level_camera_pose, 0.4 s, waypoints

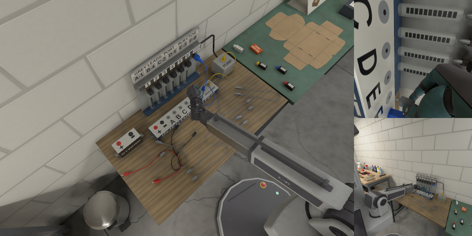R 109 1079 683, 55 55 63, -72 -6 69, 0, tips 18 43 122, 15 66 123, 7 33 71, -8 29 64, -17 31 56. Base. Camera 1949, -2 90 43, 100 2 0
R527770421555555563428494569000t500500500i500500500m500500500r500500500l500500500 B500500500

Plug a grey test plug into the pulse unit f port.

R527769420556556560428499569000t501521490i503479494m500500499r499500499l501500501
